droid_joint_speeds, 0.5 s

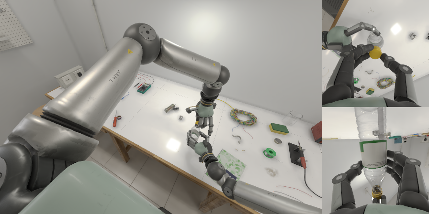R joints 55 24 -117 88 42 -23 -27, 591 69 116, 74 63 -22, -65 76 0, 49, tips 0 -35 144, 23 31 146, 0 31 146, -23 30 146. L joints 109 8 -127 79 -59 24 22, 601 68 223, 1 0 -100, 77 64 1, 23, tips 0 21 145, 23 -13 146, 0 -21 146, -23 -78 145. Torso joints 819. Camera 126 39 768, 61 35 -71, 49 -87 0

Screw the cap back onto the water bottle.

[0.00, 0.00, 0.00, 0.00, 0.00, 0.00, 0.00, 0.73, 0.000, 0.000, 0.000, 0.000, 0.000, 0.000, 0.000, 0.000, 0.000, 0.000, 0.000, 0.000, 0.02, 0.00, -0.02, 0.04, 0.02, 0.00, -1.95, 0.93, 0.000, 0.000, 0.000, 0.000, 0.000, 0.000, 0.000, 0.000, 0.000, 0.000, 0.000, 0.000, 0.001]
